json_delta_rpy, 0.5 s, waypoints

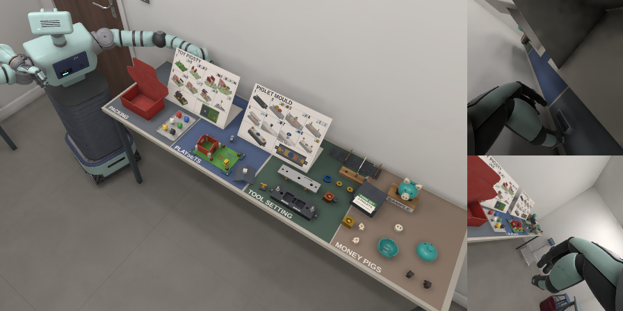R 401 -202 332, 42 5 -91, 77 51 38, 13, tips 12 26 105, 18 52 105, 3 53 105. L 649 625 46, -1 13 -99, -94 -33 -3, 34, tips 13 -7 104, 13 -71 106, 5 -37 62. Base. Camera 1881 -344 1420, -45 40 -80, 65 76 2

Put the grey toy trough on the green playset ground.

{"right": {"position": {"x": -0.1, "y": -0.7, "z": -0.1}, "grip": 0.18, "thumb": {"thumb_x": 0.1, "thumb_y": -0.5, "thumb_z": 0.1}, "index": {"index_x": 0.0, "index_y": 0.3, "index_z": 0.0}, "middle": {"middle_x": 0.0, "middle_y": 0.5, "middle_z": 0.0}}, "left": {"position": {"x": 0.8, "y": 0.4, "z": -17.7}, "grip": 0.40, "thumb": {"thumb_x": 0.0, "thumb_y": -2.0, "thumb_z": 0.0}, "index": {"index_x": 0.0, "index_y": 2.0, "index_z": 0.0}, "middle": {"middle_x": -0.2, "middle_y": 0.7, "middle_z": 0.5}}, "base": {"forward": -0.1, "left": 0.1, "turn_left": 0.0}}
